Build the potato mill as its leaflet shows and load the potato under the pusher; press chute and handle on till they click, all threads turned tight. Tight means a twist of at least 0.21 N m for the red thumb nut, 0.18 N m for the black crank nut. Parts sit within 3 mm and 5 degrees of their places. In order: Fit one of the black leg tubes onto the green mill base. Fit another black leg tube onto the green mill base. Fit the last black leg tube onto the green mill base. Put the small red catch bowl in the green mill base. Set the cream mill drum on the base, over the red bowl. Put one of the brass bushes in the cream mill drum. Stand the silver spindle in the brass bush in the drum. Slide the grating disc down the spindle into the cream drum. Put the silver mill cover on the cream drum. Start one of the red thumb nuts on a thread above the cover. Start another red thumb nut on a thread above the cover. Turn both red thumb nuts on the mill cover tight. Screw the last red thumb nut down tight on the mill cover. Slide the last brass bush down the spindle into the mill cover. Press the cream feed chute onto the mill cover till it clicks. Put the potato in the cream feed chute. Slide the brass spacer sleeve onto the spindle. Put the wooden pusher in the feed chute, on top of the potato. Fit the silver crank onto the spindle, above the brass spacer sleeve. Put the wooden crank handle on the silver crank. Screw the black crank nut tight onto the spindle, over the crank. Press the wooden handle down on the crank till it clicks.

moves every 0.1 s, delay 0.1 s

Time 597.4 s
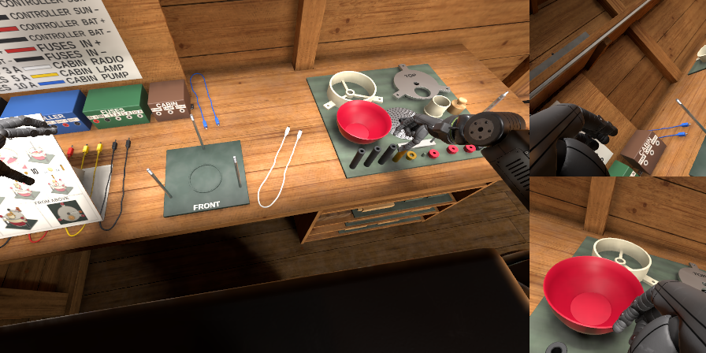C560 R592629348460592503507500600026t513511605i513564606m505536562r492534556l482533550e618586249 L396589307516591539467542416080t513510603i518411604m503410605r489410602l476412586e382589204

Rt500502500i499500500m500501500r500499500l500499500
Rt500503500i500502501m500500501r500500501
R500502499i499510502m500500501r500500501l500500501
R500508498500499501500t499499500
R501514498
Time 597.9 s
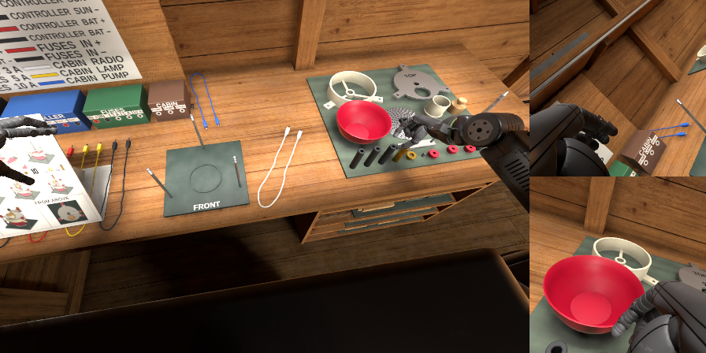C560 R592629348460592503507500600020t513516605i513561605m505537563r492534556l482533550e618587249 L396589307516591539467542416080t513510603i518411604m503410605r489410602l476412586e382589204

R501519498
R501520499
R500519499
R500515499
hold
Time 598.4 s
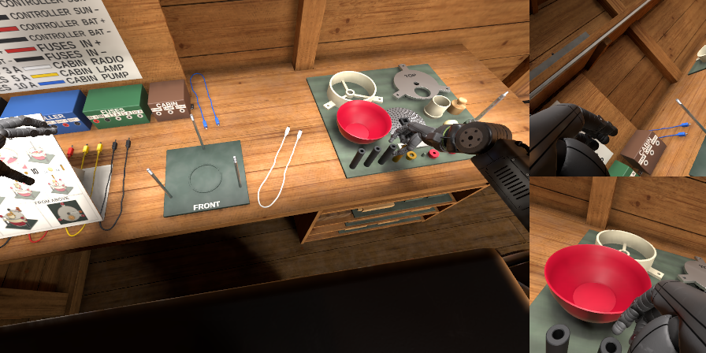C560 R592636348459591502506500600021t512516604i513562605m505537562r492534556l482533550e616590249 L396589307516591539467542416080t513510603i518411604m503410605r489410602l476412586e382589204

hold
hold
Rt500506500i499495500
hold
Ri500495500
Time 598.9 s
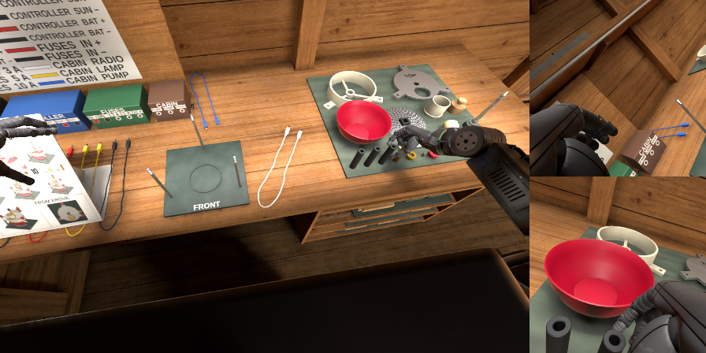C560 R592639348459591502506500600017t512518604i513560605m505537562r492534556l482533550e616591249 L396589307516591539467542416080t513510603i518411604m503410605r489410602l476412586e382589204

Rt500504500i500495500
Rt500504500i500495500
Rt500504500i500495500
Rt500504500i501494500
Rt500501500i500498500
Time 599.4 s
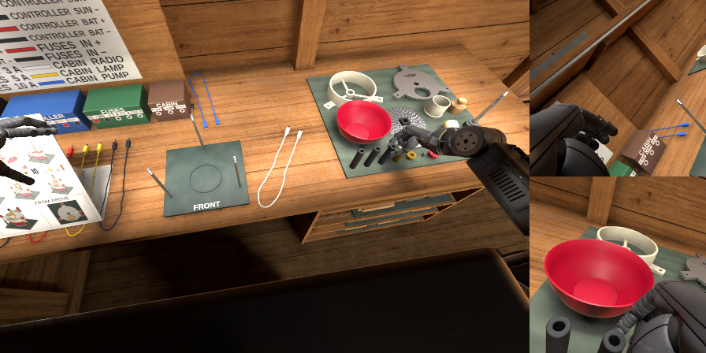C560 R592639348459591502506500600008t513524605i513554606m505537562r492534556l482533550e616591249 L396589307516591539467542416080t513510603i518411604m503410605r489410602l476412586e382589204

Rt501505498i501494498m500500499r500500499l500500499
Rt501506498m500500497r500500497l500500498
R500495499t501508498i501493498
R500486499m500500497l501500498
R500478499m500500497r500500498l501500498
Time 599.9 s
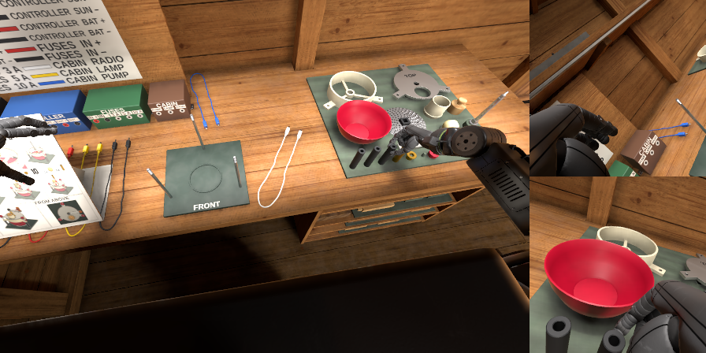C560 R592638348459591502506500600007t513525604i513552605m505537560r492534553l482533549e616591249 L396589307516591539467542416080t513510603i518411604m503410605r489410602l476412586e382589204

R500475499i501493498r500500498
R500479498
R500487499m500500498r500501498l500501498
R500493499
hold
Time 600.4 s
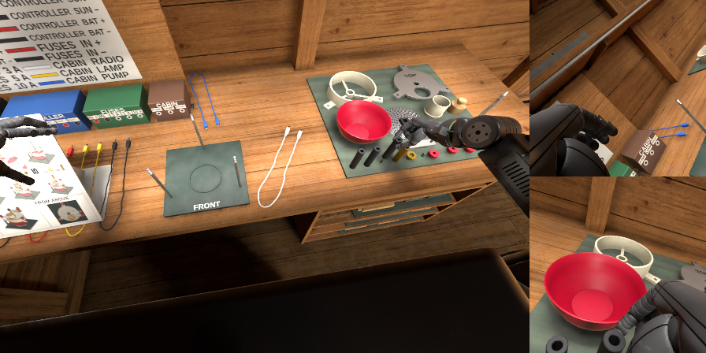C560 R592630348459591502507500600007t513525604i513552605m505537557r492534551l482533546e618587249 L396589307516591539467542416080t513510603i518411604m503410605r489410602l476412586e382589204

hold
hold
R500489499
R500477499
R502459502501499500500
R500446506501497500500e510474509
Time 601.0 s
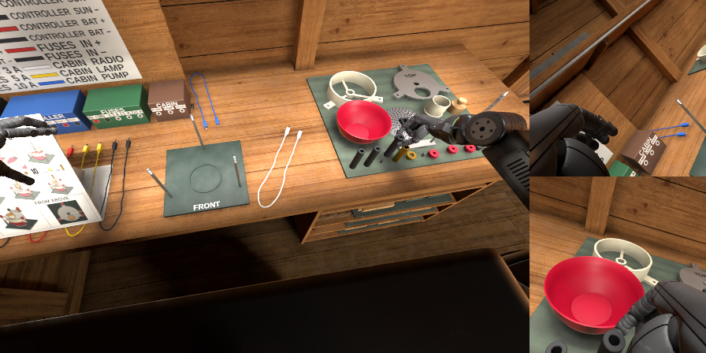C560 R592625348459591502506500600007t513525604i513552605m505537556r492534550l482534545e619584249 L396589307516591539467542416080t513510603i518411604m503410605r489410602l476412586e382589203

R491443516501494500500
R478450526500493500500
R463465531500492500500e496484544
R450477531500493500500
R440487529501493501500
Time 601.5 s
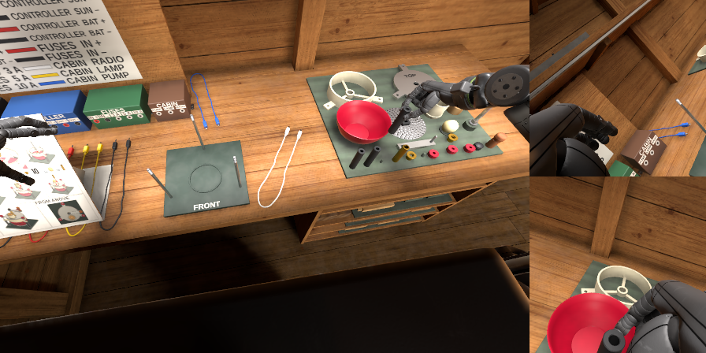C560 R585606356460591499498500600007t513525604i513552605m505537556r492534550l482534545e620576263 L396589307516591539467542416080t513510603i518411604m503410605r489410602l476412586e382589204

R433491526501493500500
R429495523501493500500
R428496520501493500500
R427498519501493500500
R428498517501493500500
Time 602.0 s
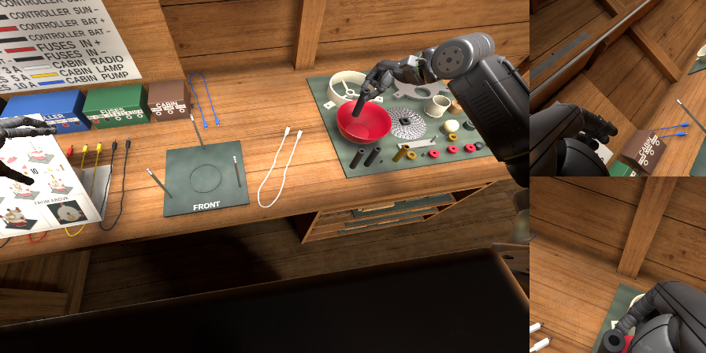C560 R557604367460591495488500599007t513525604i513552605m505537556r492534550l482534545e606586281 L396589307516591539467542416080t513510603i518411604m503410605r489410602l476412586e382589203

R428499516501493501500
R428500514501493501500
R429501513501493500500
R429502512501493500500
R429503512501492500500
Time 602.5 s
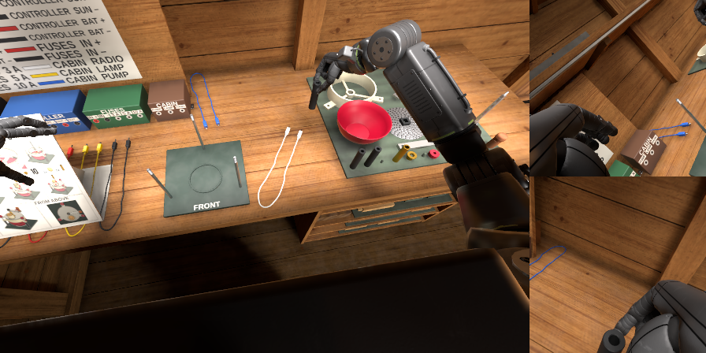C560 R531604373460591491479500598007t513525604i513552605m505537556r492534550l482534545e591590294 L396589307516591539467542416080t513510603i518411604m503410605r489410602l476412586e383589203

R428503511501492500500
R428504508501491500500
R428505503501490500500
R430503494501490501500
R431499484501491501500
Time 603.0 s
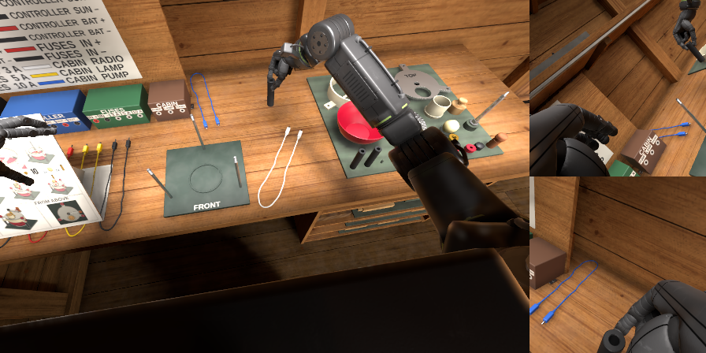C560 R498606377462592486465500594007t513525604i513552605m505537556r492534550l482534545e566590306 L396589307516591539467542416080t513510603i518411604m503410605r489410602l476412586e383589203

R433493477501493501500
R435487473501495500500e463493508
R436483472501496500500e467484511
R437481473e471474514
R442481476e473469514
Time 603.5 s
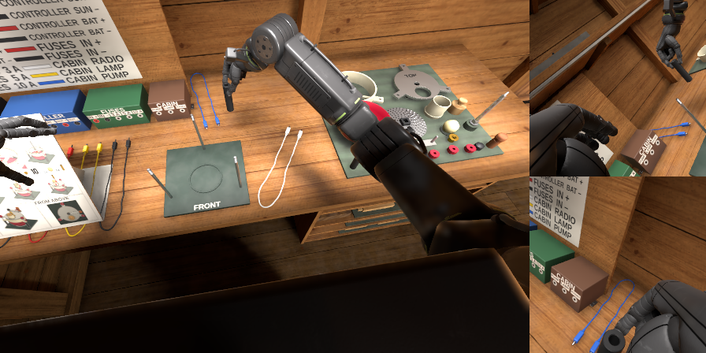C560 R470602368464592484457499590007t513525604i513552605m505537556r492534550l482534545e551586310 L396589307516591539467542416080t513510603i518411604m503410605r489410602l476412586e383589203

R449483480e472471511
R461488485
R472492489
R484496494
hold
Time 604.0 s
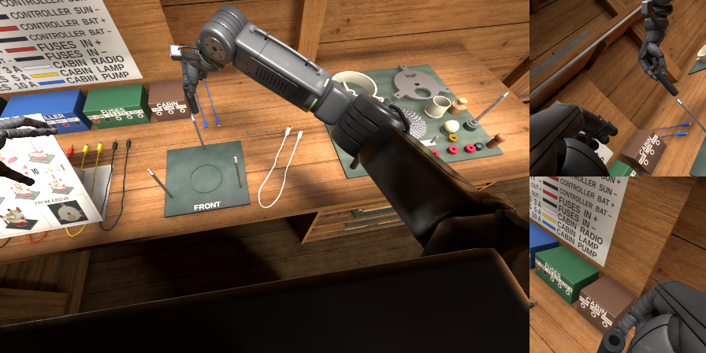C560 R452597362464592484456499590007t513525604i513552605m505537556r492534550l482534545e543578313 L396589307516591539467542416080t513510603i518411604m503410605r489410602l476412586e383589203

hold
hold
hold
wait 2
R502499498
hold
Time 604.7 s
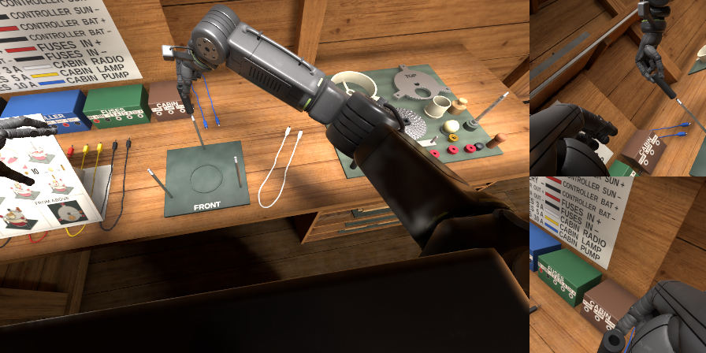C560 R450597361463592484456499590007t513525604i513552605m505537556r492534550l482534545e541578313 L396589307516591539467542416080t513510603i518411604m503410605r489410602l476412586e383589203

R503499499
hold
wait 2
R501499498
R501500497
R501503497
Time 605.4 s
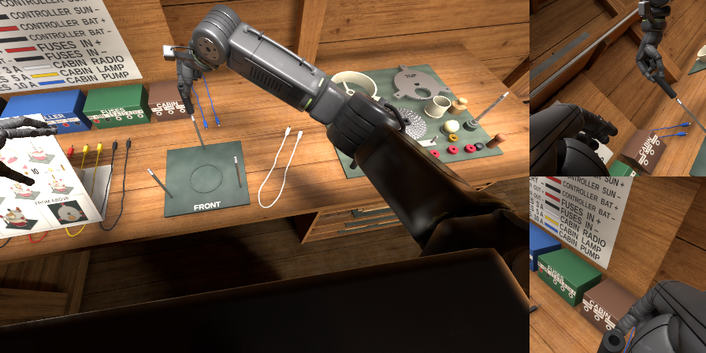C560 R450597361463592484456499590007t513525604i513552605m505537556r492534550l482534545e542578313 L396589307516591539467542416080t513510603i518411604m503410605r489410602l476412586e383589203

R502505498
R502506499
R501506499
R501506499
R501505499
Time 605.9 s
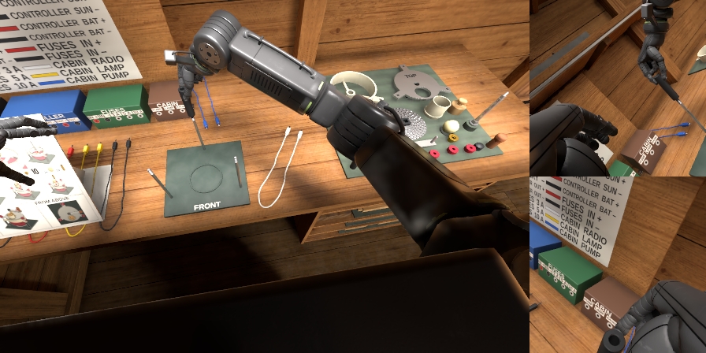C560 R450600361463592484456499590007t513525604i513552605m505537556r492534550l482534545e542580312 L396589307516591539467542416080t513510603i518411604m503410605r489410602l476412586e383589203

hold
hold
hold
hold
R501506499499500500500
R501513499
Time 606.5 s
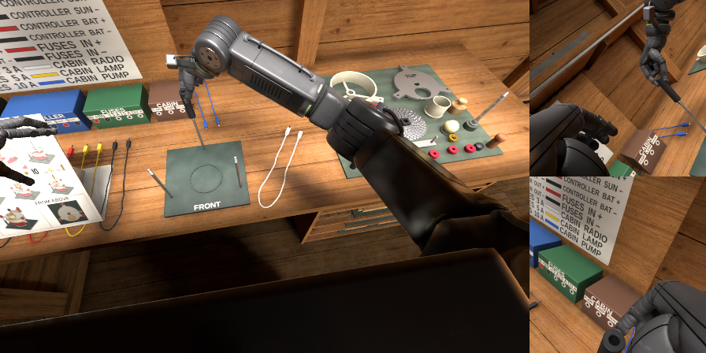C560 R450601361463592484456499590007t513525604i513552605m505537556r492534550l482534545e542580312 L396589307516591539467542416080t513510603i518411604m503410605r489410602l476412586e383589203

R501522499
R501530499
R501535499
R501538499
R501539499
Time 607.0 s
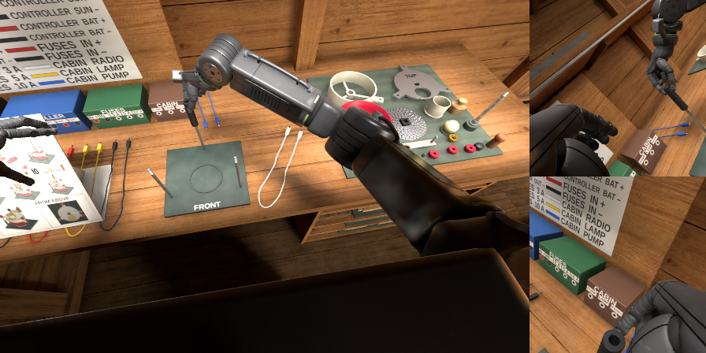C560 R450612361464591483456500590007t513525604i513552605m505537556r492534550l482534545e541586310 L396589307516591539467542416080t513510603i518411604m503410605r489410602l476412586e383589203

R501540498
R502541498
R502540499e496512493
R502536499
R501531499
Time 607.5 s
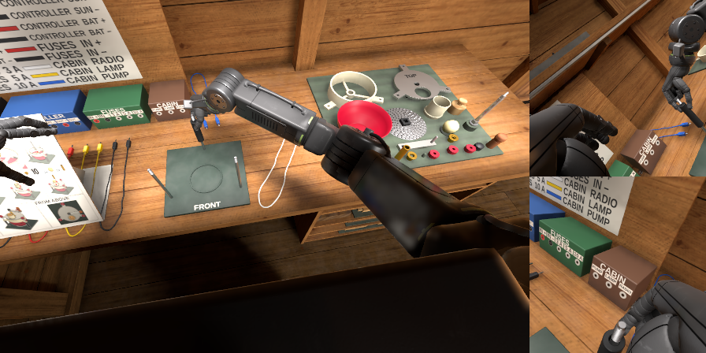C560 R450628361464591482456500590007t513525604i513552605m505537556r492534550l482534545e540591307 L396589307516591539467542416080t513510603i518411604m503410605r489410602l476412586e383589203

R501524499
R501517499
R501509499
hold
hold
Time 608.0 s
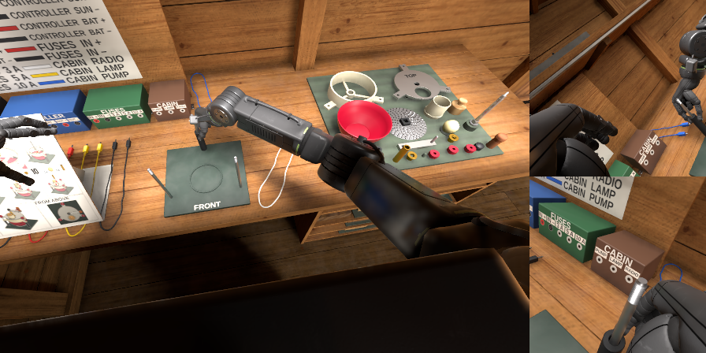C560 R450638361464591483456500590007t513525604i513552605m505537556r492534550l482534545e539594305 L396589307516591539467542416080t513510603i518411604m503410605r489410602l476412586e383589203

hold
hold
Rt501503499i501496499
Rt501500500i500499500
Rt500499500i500501500
Rt500499500i500502500
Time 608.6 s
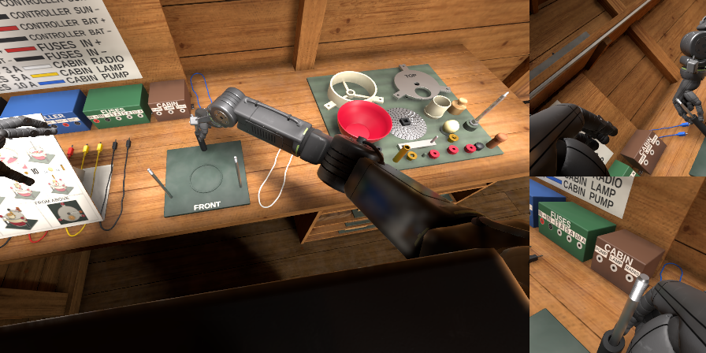C560 R450638361464591483456500590009t513524604i513554606m505537556r492534550l482534545e539594305 L396589307516591539467542416080t513510603i518411604m503410605r489410602l476412586e383589203

Rt500498500i500503500
Rt500497500i500503500
Rt500492500i500508500m500500502r500500502l500500501
Rt500494500m500501503r500500504l500500502
Rm500500505l500500503
Rm500500504r500500503
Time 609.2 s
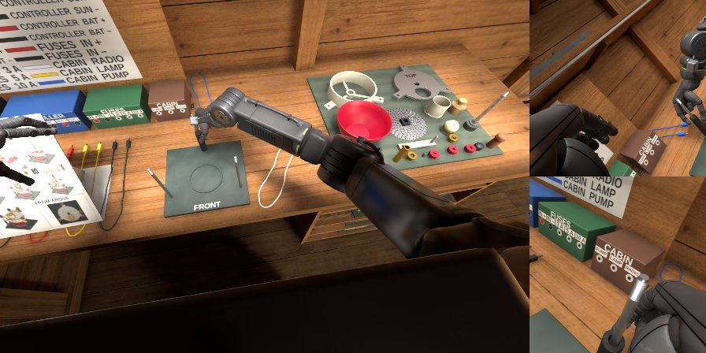C560 R450638361464591483456500590020t513517604i513562606m505537559r492534553l482534547e539594305 L396589307516591539467542416080t513510603i518411604m503410605r489410602l476412586e383589203

Rm500499503
Rm500500502r500500502l500500501
R501495499
R501486499
R501475499l500499501
R502466499
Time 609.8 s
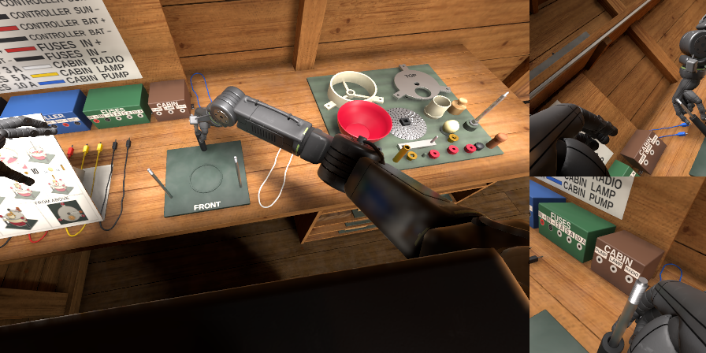C560 R450635361463591483456500590021t513516604i513563606m505537562r492534556l482534549e540593305 L396589307516591539467542416080t513510603i518411604m503410605r489410602l476412586e383589203

R501464499
R501469499
R501478499
hold
hold
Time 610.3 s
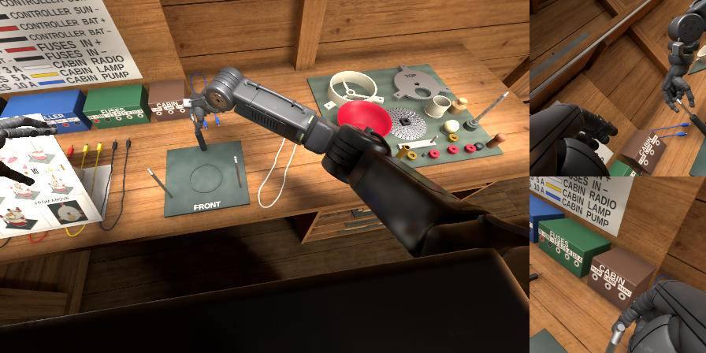C560 R450624361464592483457499590021t513516604i513563606m505537562r492534556l482533550e541590308 L396589307516591539467542416080t513510603i518411604m503410605r489410602l476412586e383589203

hold
hold
R511496499
R522494499
R539494502e535501502
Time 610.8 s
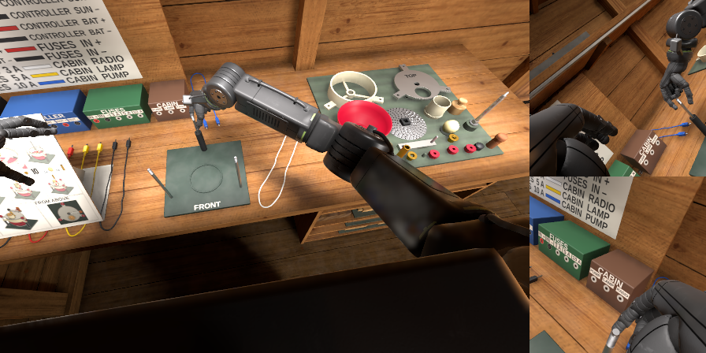C560 R453622361464592483456499590021t513516604i513563606m505537562r492534556l482533550e544590308 L396589307516591539467542416080t513510603i518411604m503410605r489410602l476412586e383589203

R554496505e547501500
R565499508
R569500509
R571501509
R571501508
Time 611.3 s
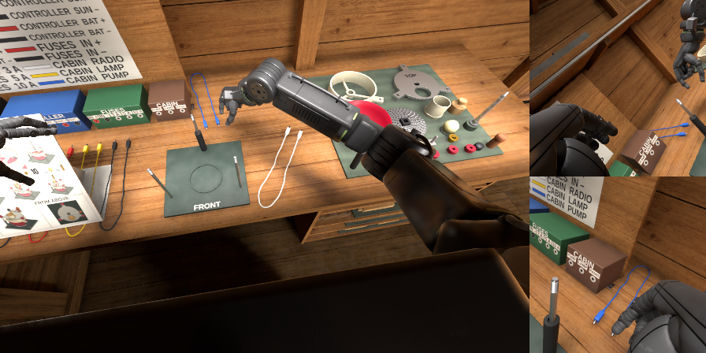C560 R474622363463591483457499590021t513516604i513563606m505537562r492534556l482533550e560591307 L396589307516591539467542416080t513510603i518411604m503410605r489410602l476412586e383589203

R571502506
R572502504
R572502501e550492481
R573503497e550490478
R572502493
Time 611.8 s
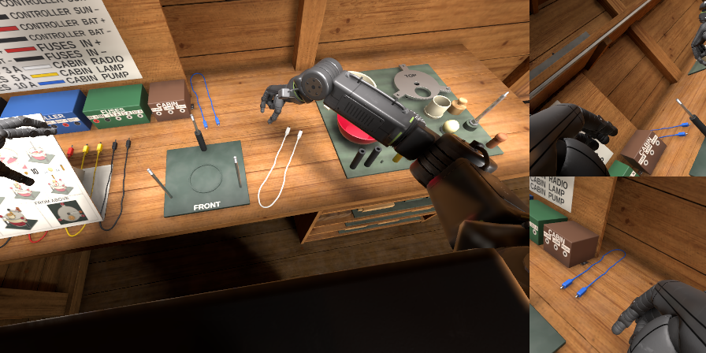C560 R503623365463592483457499590021t513516604i513563606m505537562r492534556l482533550e582590300 L396589307516591539467542416080t513510603i518411604m503410605r489410602l476412586e383589203

R571503490
R570503487
R570503484
R569503481499499500500
R569503479
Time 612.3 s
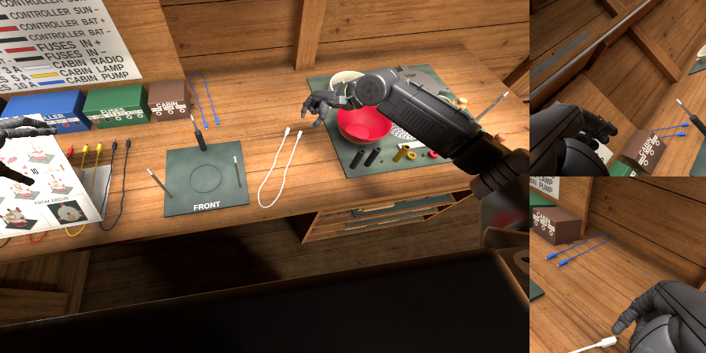C560 R535624360463591483456499590021t513516604i513563606m505537562r492534556l482533550e605584285 L396589307516591539467542416080t513510603i518411604m503410605r489410602l476412586e383589203

R568503478
R568503477
R567503477
R566504477
R561504480
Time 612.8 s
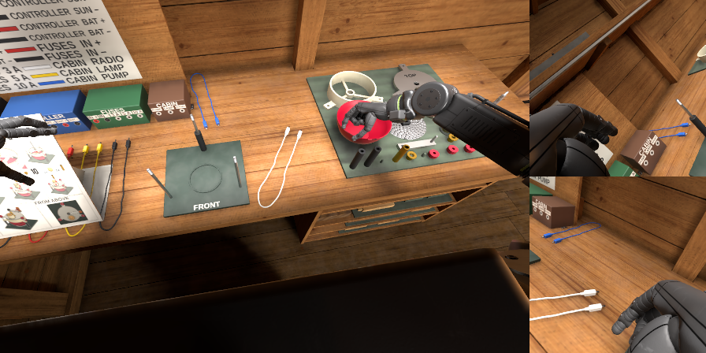C560 R563626351463591482456500590021t513516604i513563606m505537562r492534556l482533550e618574270 L396589307516591539467542416080t513510603i518411604m503410605r489410602l476412586e382589203

R554505483
R542506488
R529507492
R516505495
hold
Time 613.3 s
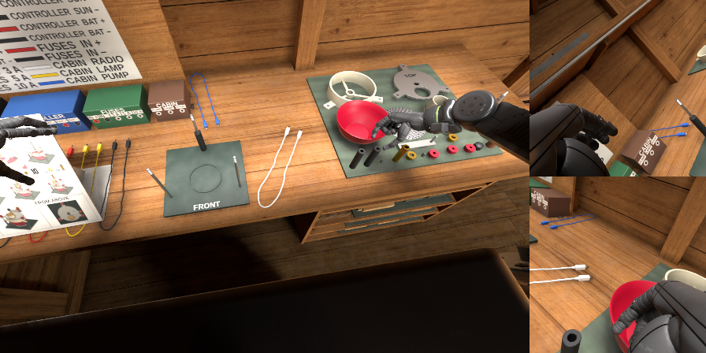C560 R580628346463591482456500590021t513516604i513563606m505537562r492534556l482533550e622568264 L396589307516591539467542416080t513510603i518411604m503410605r489410602l476412586e382589203

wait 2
R500500499
hold
R500503499
R499509499
R499516498
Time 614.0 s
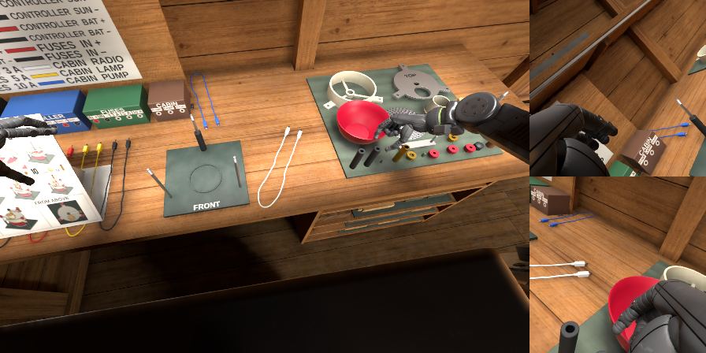C560 R581630346463591482456500590021t513516604i513563606m505537562r492534556l482533550e621568264 L396589307516591539467542416080t513510603i518411604m503410605r489410602l476412586e382589203

R499520498500501500500
R499521499e496510505
R499519499
R500514499
hold
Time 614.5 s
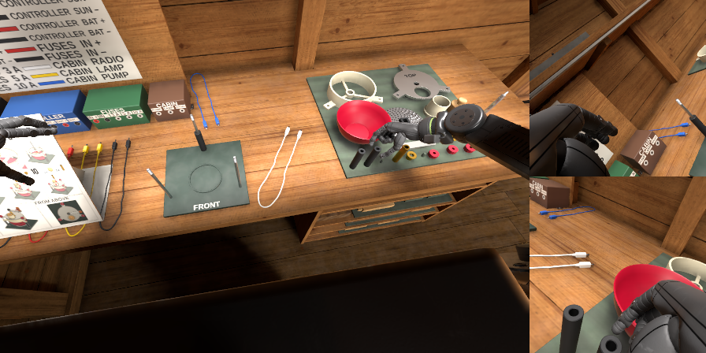C560 R580637346463591482456500590021t513516604i513563606m505537562r492534556l482533550e620572265 L396589307516591539467542416080t513510603i518411604m503410605r489410602l476412586e382589203

R500503499
hold
Rt500505500i500494500
hold
Rt500505500i500494500
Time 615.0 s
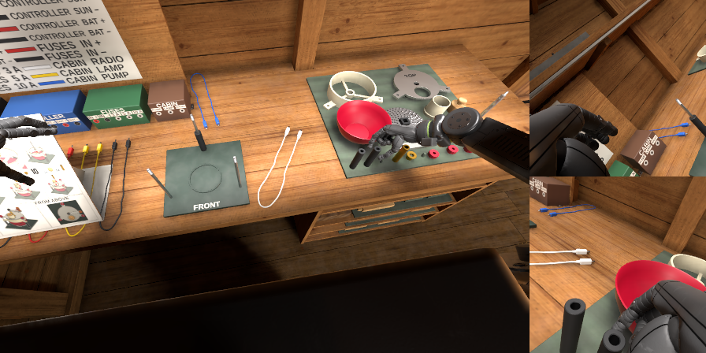C560 R580639346463591482457500590016t513519604i513558606m505537562r492534556l482533550e620573266 L396589307516591539467542416080t513510603i518411604m503410605r489410602l476412586e382589203

Rt500504500i500494500
Rt500504500i500494500
Rt500504500i500494500
Rt499504500i500493500
Rt500502499i500496498
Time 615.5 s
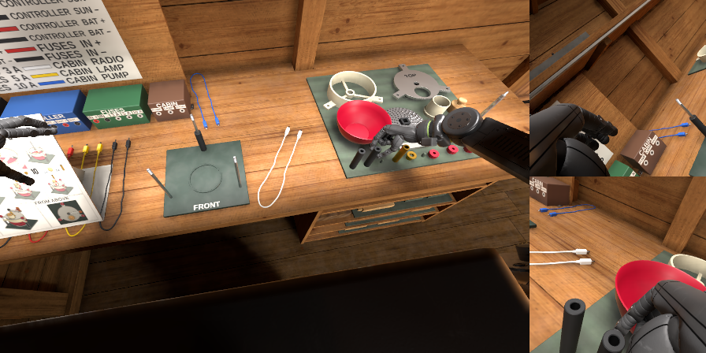C560 R580639346463591482457500590008t513524605i513552606m505537562r492534556l482533550e620573266 L396589307516591539467542416080t513510603i518411604m503410605r489410602l476412586e382589203

Rt500506498i501493497m500500498r500500498l501500499
Rm500500497l501500498
R500494499t501509498i501493498r500500497
R500485499t501508499m500500497l500500498
R500477499t501507499r500500498l500500498
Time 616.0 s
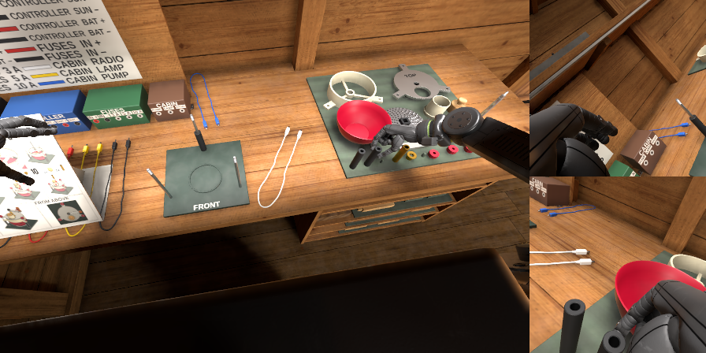C560 R580638346463591482457500590007t513524604i513551605m505537560r492534553l483533548e620573265 L396589307516591539467542416080t513510603i518411604m503410605r489410602l476412586e382589203

R500475499
R500479499m500500498r500500498l500501498
hold
R500494499
Rt500507498m500500499r499501499
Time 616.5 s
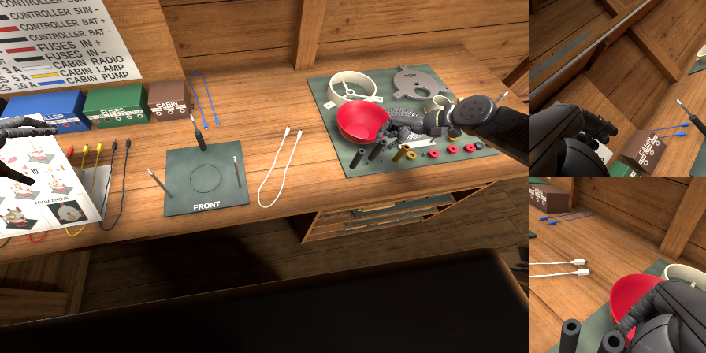C560 R580630346463591482457500590008t513524605i513551605m506537557r492534551l482534545e622568264 L396589307516591539467542416080t513510603i518411604m503410605r489410602l476412586e382589203

hold
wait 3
R499500499
hold
hold
hold
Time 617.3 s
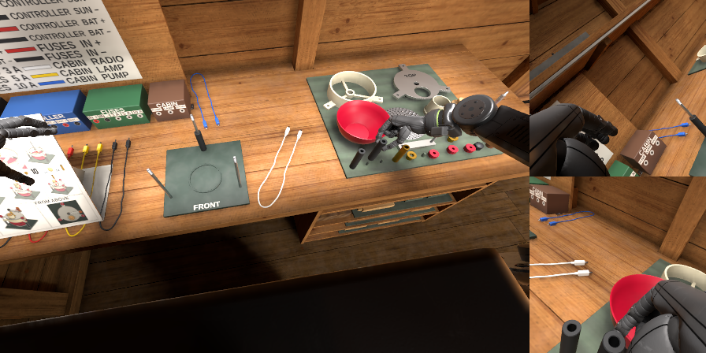C560 R580630346463591482457500590008t513524604i513551605m506537556r491535550l482534545e622568264 L396589307516591539467542416080t513510603i518411604m503410605r489410602l476412586e382589203

R500489499
R499478499
R498460499500499500500
R495446498500498500500
R488437498500497500500
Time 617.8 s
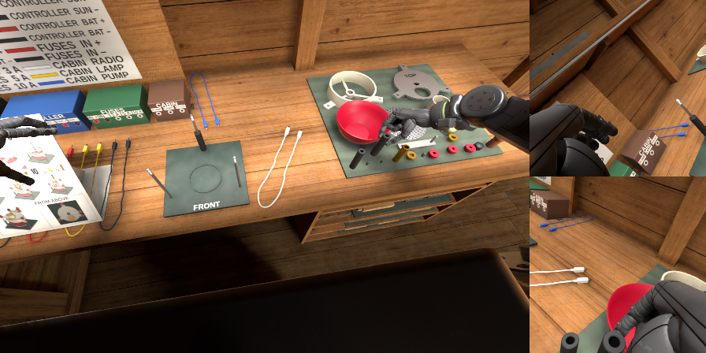C560 R580622346463591482456500590008t513524604i513551605m506537556r491535550l482534545e622565264 L396589307516591539467542416080t513510603i518411604m503410605r489410602l476412586e382589203

R479436498500496500500
R465444500500496500500
R453455501499496500500
R442469501499495500500
R435480501500495500500
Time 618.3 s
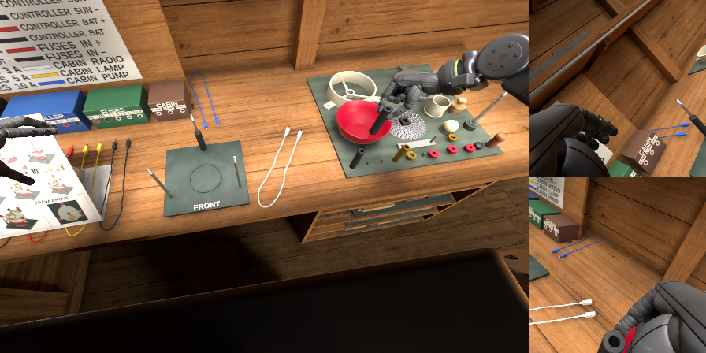C560 R565598346465591479451501587008t513524604i513551605m506537556r491535550l482534545e621563268 L396589307516591539467542416080t513510603i518411604m503410605r489410602l476412586e382589204

R431490500500495500500e480525534
R430496499500495500500e476525536
R429501497500495500500
R430503496501495500500
R430505495501495501500
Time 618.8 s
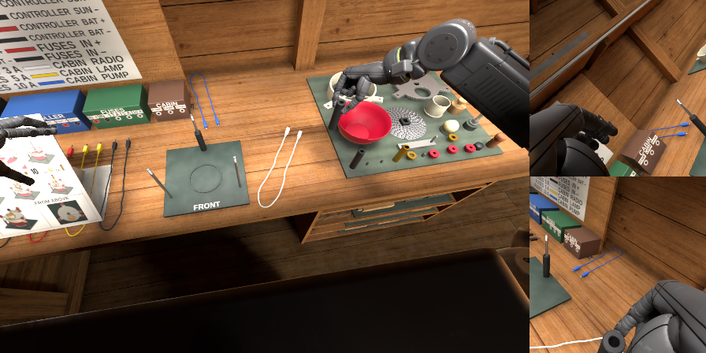C560 R536597346468592476445502583008t513524604i513551605m506537556r491535550l482534545e611574282 L396589307516591539467542416080t513510603i518411604m503410605r489410602l476412586e383589203

R430507493501495501500
R430507492500496501500
R431508491500496500500
R431507490500495500500
R431506489500495500500
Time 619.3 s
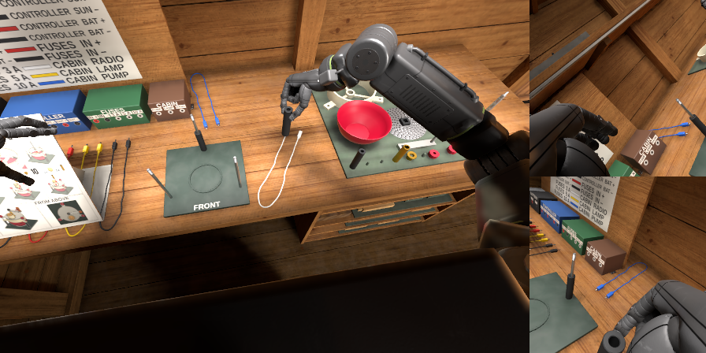C560 R506600343469591474439502579008t513524604i513551605m506537556r491535550l482534545e594582296 L396589307516591539467542416080t513510603i518411604m503410605r489410602l476412586e383589203

R432504487500495500500
R432502485501495500500
R432500482501495500500e450499524
R433498480500495500500e451491523
R435495478500495500500e450490520
